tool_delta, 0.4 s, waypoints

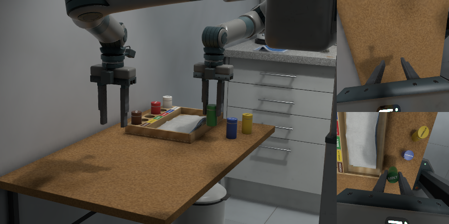R 159 497 1882, 0 100 0, 91 0 -42, 37. L -156 459 1608, 0 100 0, 91 0 -42, 58. Base. Camera 1365, 0 26 97, 100 -1 0

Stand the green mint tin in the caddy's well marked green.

R507476471500500500494 L500500500500500500500
